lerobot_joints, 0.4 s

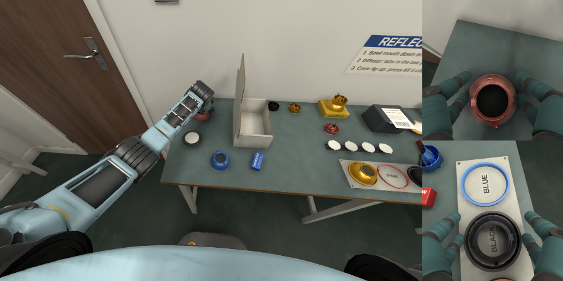R joints 32 57 -7 44 18 -75 159, 395 -779 841, -9 -57 -82, -99 15 1, 88, tips 19 -52 131, 19 52 131, -19 52 131, -19 -52 131. L joints 52 -2 -39 51 5 -71 136, 690 93 830, 54 13 -83, 22 -98 -1, 60, tips 19 39 131, 19 -37 132, -19 -43 131, -19 43 131. Torso joints 674. Base. Camera 126 2 1364, 58 4 -82, 7 -100 0
{"right_j1.pos": 32.3, "right_j2.pos": 57.1, "right_j3.pos": -6.8, "right_j4.pos": 43.8, "right_j5.pos": 17.6, "right_j6.pos": -74.8, "right_j7.pos": 159.1, "right_grip.pos": 79, "right_thumb_x.pos": 18.6, "right_thumb_y.pos": -52.0, "right_thumb_z.pos": 131.1, "right_index_x.pos": 18.6, "right_index_y.pos": 52.1, "right_index_z.pos": 131.4, "right_middle_x.pos": -18.6, "right_middle_y.pos": 52.0, "right_middle_z.pos": 131.4, "right_ring_x.pos": -18.6, "right_ring_y.pos": -52.1, "right_ring_z.pos": 131.2, "left_j1.pos": 52.1, "left_j2.pos": -1.7, "left_j3.pos": -39.3, "left_j4.pos": 50.7, "left_j5.pos": 5.3, "left_j6.pos": -71.0, "left_j7.pos": 136.2, "left_grip.pos": 53, "left_thumb_x.pos": 18.6, "left_thumb_y.pos": 38.9, "left_thumb_z.pos": 131.1, "left_index_x.pos": 18.6, "left_index_y.pos": -36.9, "left_index_z.pos": 131.5, "left_middle_x.pos": -18.6, "left_middle_y.pos": -43.5, "left_middle_z.pos": 131.1, "left_ring_x.pos": -18.6, "left_ring_y.pos": 43.5, "left_ring_z.pos": 131.1, "t1.pos": 674.0, "forward.pos": 0.0, "left.pos": 0.0, "turn_left.pos": 0.0}

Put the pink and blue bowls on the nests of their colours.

{"right_j1.pos": 31.9, "right_j2.pos": 57.8, "right_j3.pos": -6.4, "right_j4.pos": 45.5, "right_j5.pos": 18.0, "right_j6.pos": -76.4, "right_j7.pos": 158.9, "right_grip.pos": 79, "right_thumb_x.pos": 18.6, "right_thumb_y.pos": -52.6, "right_thumb_z.pos": 131.0, "right_index_x.pos": 18.6, "right_index_y.pos": 52.5, "right_index_z.pos": 131.3, "right_middle_x.pos": -18.6, "right_middle_y.pos": 52.2, "right_middle_z.pos": 131.3, "right_ring_x.pos": -18.6, "right_ring_y.pos": -52.2, "right_ring_z.pos": 131.1, "left_j1.pos": 51.8, "left_j2.pos": -1.0, "left_j3.pos": -39.0, "left_j4.pos": 53.4, "left_j5.pos": 5.5, "left_j6.pos": -73.1, "left_j7.pos": 135.9, "left_grip.pos": 58, "left_thumb_x.pos": 18.6, "left_thumb_y.pos": 40.6, "left_thumb_z.pos": 131.1, "left_index_x.pos": 18.6, "left_index_y.pos": -40.3, "left_index_z.pos": 131.5, "left_middle_x.pos": -18.6, "left_middle_y.pos": -37.3, "left_middle_z.pos": 130.7, "left_ring_x.pos": -18.6, "left_ring_y.pos": 37.5, "left_ring_z.pos": 130.8, "t1.pos": 674.1, "forward.pos": 0.0, "left.pos": -0.2, "turn_left.pos": 0.0}
